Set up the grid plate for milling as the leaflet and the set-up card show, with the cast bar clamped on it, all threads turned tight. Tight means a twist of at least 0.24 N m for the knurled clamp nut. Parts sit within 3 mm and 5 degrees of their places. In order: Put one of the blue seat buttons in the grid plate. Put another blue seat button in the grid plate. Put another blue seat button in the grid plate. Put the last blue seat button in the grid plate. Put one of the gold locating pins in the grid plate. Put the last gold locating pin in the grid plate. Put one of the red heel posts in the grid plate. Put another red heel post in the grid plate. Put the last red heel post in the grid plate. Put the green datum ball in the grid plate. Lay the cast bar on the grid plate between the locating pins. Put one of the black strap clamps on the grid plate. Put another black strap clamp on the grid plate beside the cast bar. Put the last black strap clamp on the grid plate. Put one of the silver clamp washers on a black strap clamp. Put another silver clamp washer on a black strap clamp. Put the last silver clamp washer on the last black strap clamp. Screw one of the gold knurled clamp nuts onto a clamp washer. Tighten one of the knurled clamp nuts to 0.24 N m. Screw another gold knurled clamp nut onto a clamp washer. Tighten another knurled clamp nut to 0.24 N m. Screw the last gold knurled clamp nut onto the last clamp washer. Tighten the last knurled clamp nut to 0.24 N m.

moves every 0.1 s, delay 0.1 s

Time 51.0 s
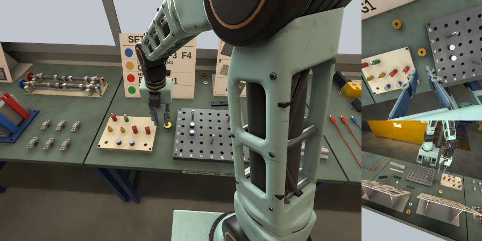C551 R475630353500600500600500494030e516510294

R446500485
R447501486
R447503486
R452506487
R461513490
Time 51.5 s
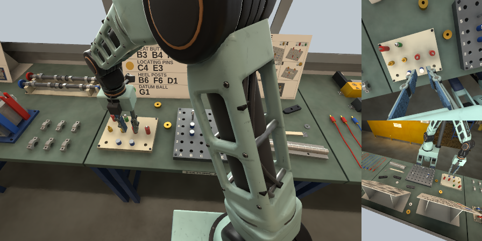C551 R447630345501600500600499494032e502515296

R473519493
R486519496
R495515499
R499508500
R500502500
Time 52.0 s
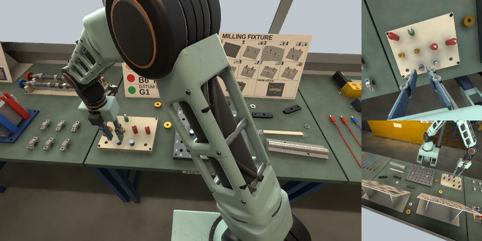C551 R437639342501600500600499494032e496520299

hold
hold
R500507502499501500500
R501515502
R501517502
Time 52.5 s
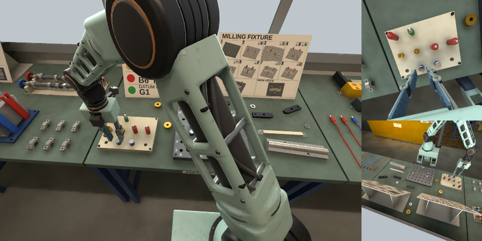C551 R437641343500600500600500494032e495522300

R500514500500500500495
R500508500
R500504500
R500501500
R500500500500500500486
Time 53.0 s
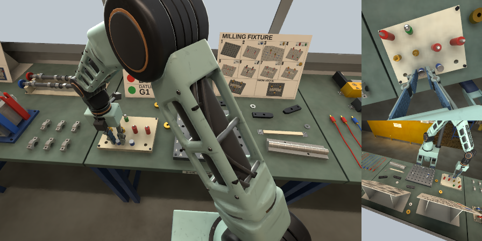C551 R437646343500600499600500493027e494523302

R500500500
hold
hold
R500499500
R500492500
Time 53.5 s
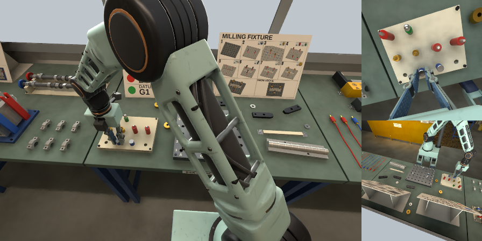C551 R437646343500600499600500493019e494523302

R501483500500500500490
R504470500
R509460501
R521457501
R533461502500500500500
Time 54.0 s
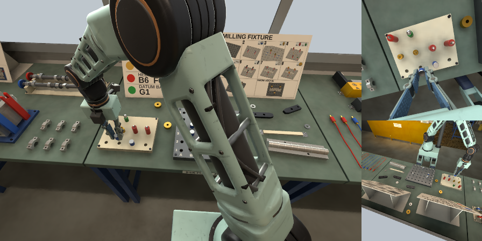C551 R440632343500600500600500494019e502516296

R544470503
R550479503
R553487503
R554492503
R554497503
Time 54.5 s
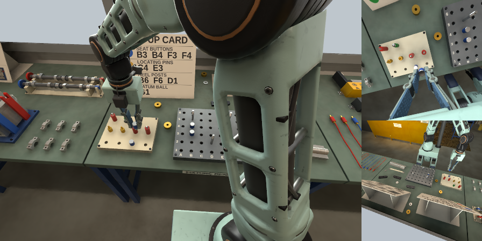C551 R465619345499600500600501494019e518506286

R554499504
R555500504
R555500503
R555500503
R554499503
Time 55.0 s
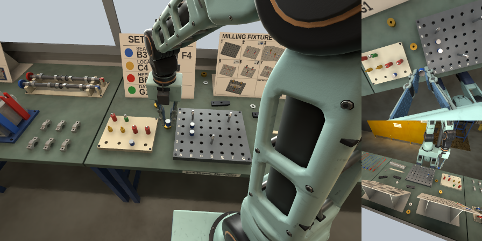C551 R494619347499600499600501494019e528502279

R555500503
R554500503
R555501503
R556502503
R554506503500500498500
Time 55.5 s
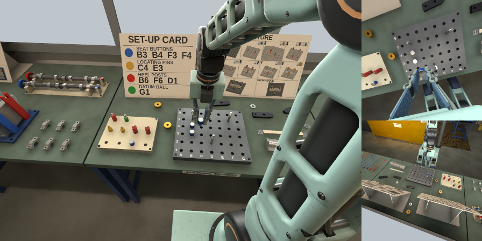C551 R524619348499600499600501494019e534501275

R553512503
R548521503
R541529503
R528533502
R515532501
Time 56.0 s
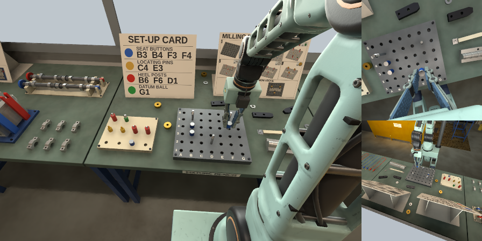C551 R549629350500600499600500494019e538504285

R506524500
R502516500
R500508500
R500502500
hold
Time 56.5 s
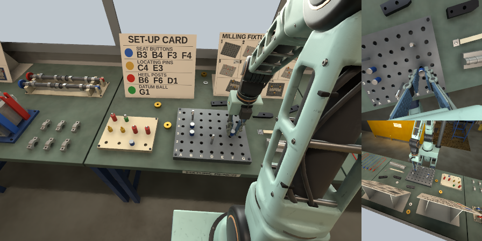C551 R552639350500600499600500494019e539506291

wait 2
R499502500
R499503501
R499504501
R499504501
R499505500
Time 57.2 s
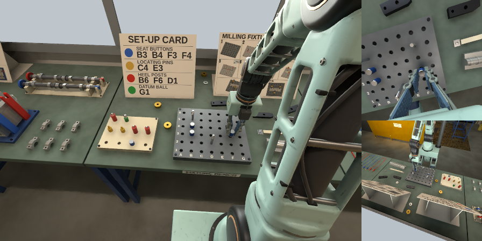C551 R552641351500600499600500494019e539506292

R500505500
R500505500
R500504500
R500504500
R500505500
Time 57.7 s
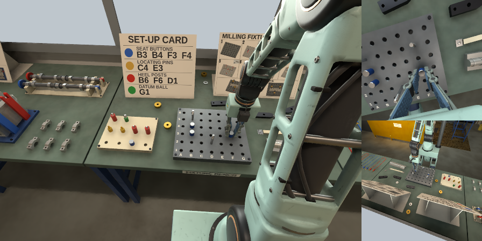C551 R551643350500600499600500494019e539507294

R500505500
R500504500
hold
R500500500
hold
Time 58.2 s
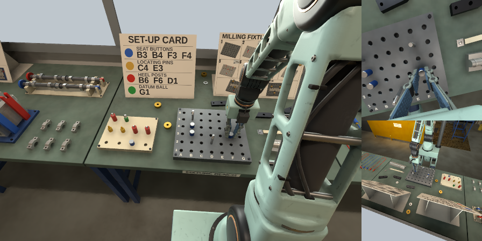C551 R552644351500600499600500494019e539508295

hold
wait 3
R500500500500500500510
R500500500500500500508
hold
hold
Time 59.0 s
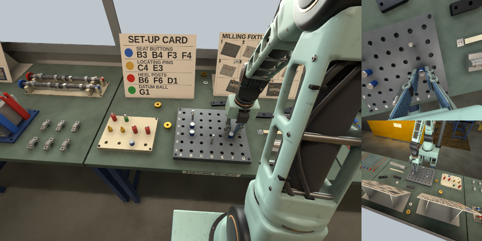C551 R552644350500600499600500494027e539508295

hold
R500495500
R500487500
R496475500
R491465500
R479464498
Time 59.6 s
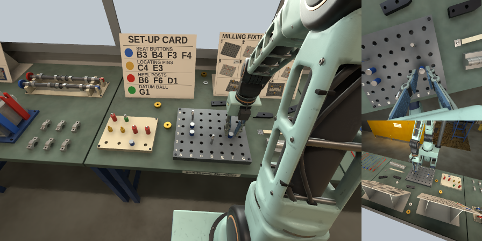C551 R550637350500600500600500494027e538504287

R464470496
R452479496
R446489496
R445496496500500501500
R444499495
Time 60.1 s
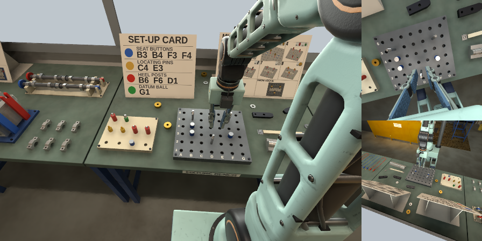C551 R528625348501600500600499494027e533502278

R443500495
R443500495500500501505
R444500496
R445500495
R443500495
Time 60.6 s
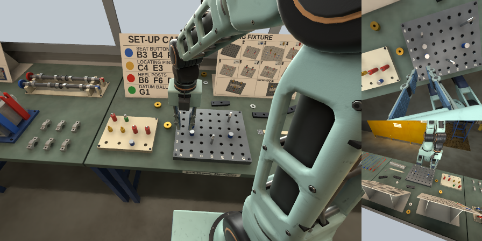C551 R497624346501600500600499493032e526503281

R444500495
R444501496500499501500
R443501496
R445506495
R448513495
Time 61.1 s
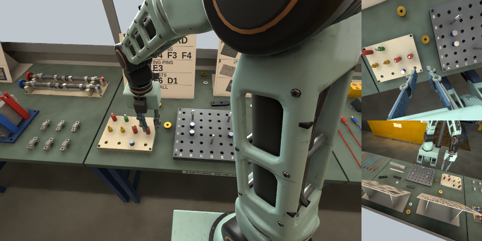C551 R467625343501600500600499494032e514508289

R459521497
R472527498
R485526499
R494519500
R499511500
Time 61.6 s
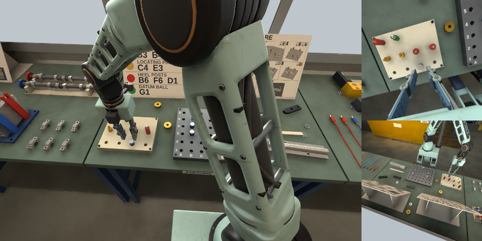C551 R451637341501600500600499494032e504515296

hold
hold
R500501500
R501504501
R502508502500500501500
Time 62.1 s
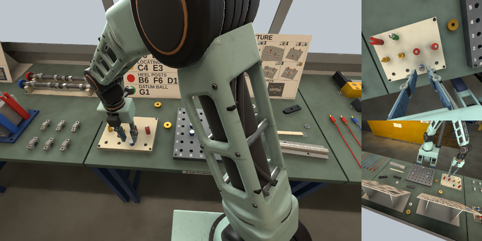C551 R450639341500600500600500494032e503515296

R502512502
R500515501
R500513500
R500509500500500500495
R500505500
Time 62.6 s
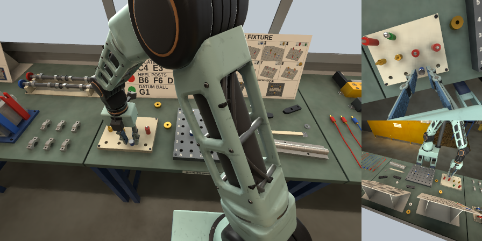C551 R451645342499600500600501494031e502517299

hold
R500501500
R500500500500500500486
hold
hold
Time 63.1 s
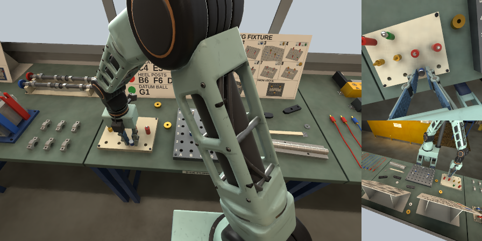C551 R451646342499600500600501494019e502518299

hold
R500499500
R500492500
R501483500500500500490
R507473501
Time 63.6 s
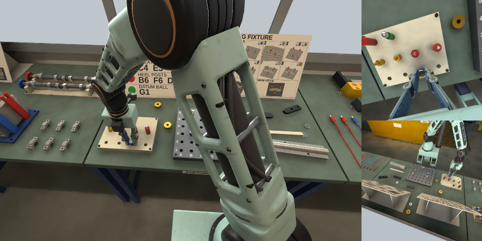C551 R451644342499600500600501494019e503516298

R514468503
R529472505
R542480507
R551490509
R555496510
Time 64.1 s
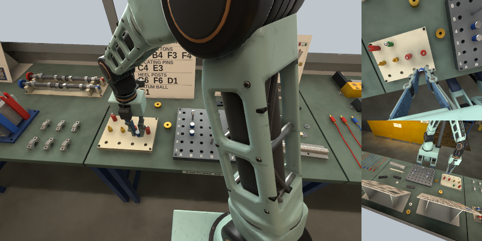C551 R465631345499600500600501494019e515508291

R554500509
R554500509
R555500510
R555500510
R555501510
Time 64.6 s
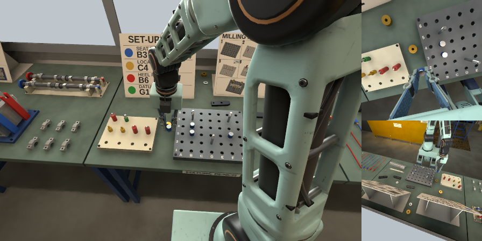C551 R495630350499600500600501494019e526505288

R555500510
R555500509
R554500509
R555500510
R554500510
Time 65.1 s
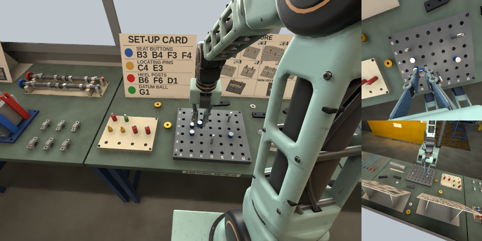C551 R524631355498600500600502494019e534505288

R554502509
R551506508
R541513507
R528519506
R515520503501500498500
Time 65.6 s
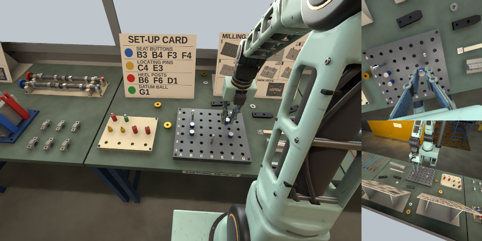C551 R550635360498600499600502494019e541508295

R505515501
R500508499
hold
hold
hold
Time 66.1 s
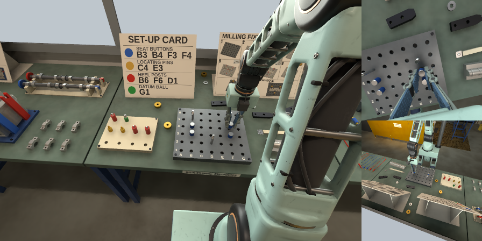C551 R552640360500600500600500494019e541509298

R500500501
R500502501
R500504501
R500505500
R500505500
R500505500
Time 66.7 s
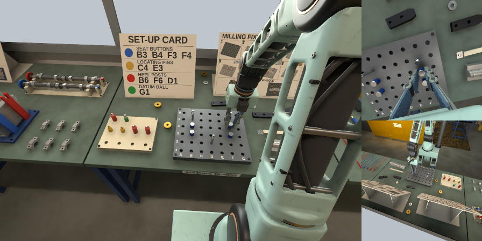C551 R552642361500600500600500494019e542510299

R500505500
R500505500
R500504500
R500504501
R500503501
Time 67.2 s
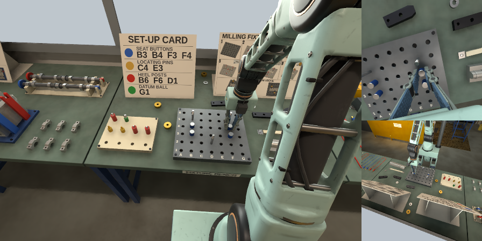C551 R552644361500600500600500494019e542511301

hold
R500502500
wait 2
R500502500500500500510
R500500500500500500508
R500493500
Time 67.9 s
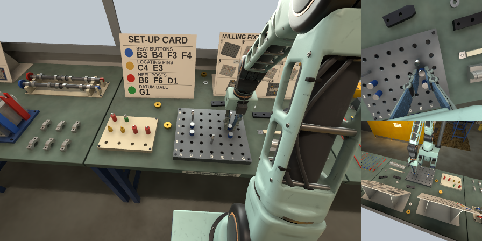C551 R552645361500600500600500494027e542511301

R499483500
R494474500
R486470500
R471473500
R458482499
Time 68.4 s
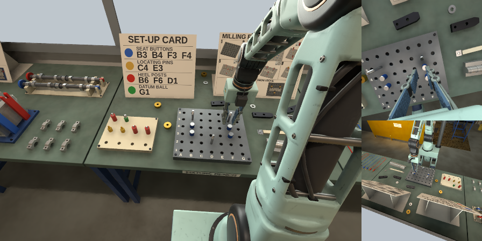C551 R546632361500600501600500494027e539507292

R449492499
R445497500
R445500500
R444500499
R445500499
